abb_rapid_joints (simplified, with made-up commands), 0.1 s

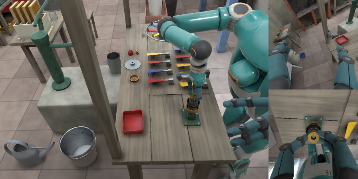R joints 95 38 -60 116 93 -100 -161, 354 -16 981, -2 1 -100, -20 -98 0, 24, tips 0 -21 146, 12 19 146, -12 20 147. L joints 40 86 26 125 -94 75 -87, 462 300 1268, 84 -33 -42, -50 -77 -39, 126, tips 0 75 145, 12 -74 147, -12 -74 147. Torso joints 458. Camera 715 518 1657, -13 -69 -71, -96 27 -9
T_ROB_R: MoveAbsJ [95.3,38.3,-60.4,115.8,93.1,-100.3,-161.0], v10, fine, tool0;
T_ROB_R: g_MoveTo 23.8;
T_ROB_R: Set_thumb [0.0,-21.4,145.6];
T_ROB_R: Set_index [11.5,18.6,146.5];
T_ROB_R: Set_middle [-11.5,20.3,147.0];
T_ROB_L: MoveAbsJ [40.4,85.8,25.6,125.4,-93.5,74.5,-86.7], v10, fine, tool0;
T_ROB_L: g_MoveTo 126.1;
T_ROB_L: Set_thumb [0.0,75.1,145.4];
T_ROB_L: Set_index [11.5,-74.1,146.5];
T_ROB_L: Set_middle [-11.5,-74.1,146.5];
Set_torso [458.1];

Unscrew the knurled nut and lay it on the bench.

T_ROB_R: MoveAbsJ [95.5,38.3,-60.1,115.8,93.4,-100.6,-163.5], v30, fine, tool0;
T_ROB_R: g_MoveTo 9.1;
T_ROB_R: Set_thumb [0.0,-9.4,141.6];
T_ROB_R: Set_index [11.5,10.2,143.5];
T_ROB_R: Set_middle [-11.5,9.9,143.8];
T_ROB_L: MoveAbsJ [40.5,85.9,25.6,125.4,-93.5,74.5,-86.6], v10, fine, tool0;
